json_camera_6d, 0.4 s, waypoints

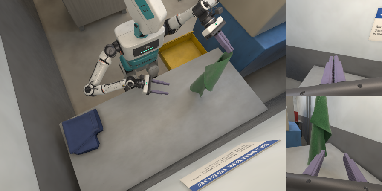R 166 -47 1109, 98 18 10, -14 94 -32, 59. L 454 -240 834, 65 75 13, -68 65 -34, 3. Base. Camera 2154, -2 -33 -94
{"right": {"position": [0.166, -0.047, 1.109], "rotation": [0.155, -0.303, -0.940, -0.138, 0.936, -0.324], "gripper": 0.059}, "left": {"position": [0.454, -0.240, 0.834], "rotation": [0.335, -0.133, -0.933, -0.681, 0.650, -0.337], "gripper": 0.003}, "base": [0.000, 0.000, 0.000]}

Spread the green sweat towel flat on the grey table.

{"right": {"position": [0.196, -0.066, 1.115], "rotation": [0.143, -0.295, -0.945, -0.202, 0.926, -0.319], "gripper": 0.059}, "left": {"position": [0.476, -0.242, 0.841], "rotation": [0.417, -0.210, -0.885, -0.495, 0.763, -0.415], "gripper": 0.000}, "base": [0.000, 0.000, 0.000]}
